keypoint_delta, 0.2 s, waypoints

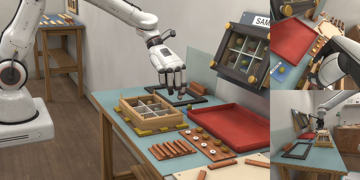R 162 445 1235, 13 99 2, 48 -4 -88, 20, tips 21 37 177, 22 96 178, 9 62 105, -14 57 93, -30 55 84. Base. Camera 555, 0 33 94, 100 -1 0

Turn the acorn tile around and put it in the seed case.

R512500513503500498489502502t500500500i500500500m499501499r500500499l500500500 B500500500
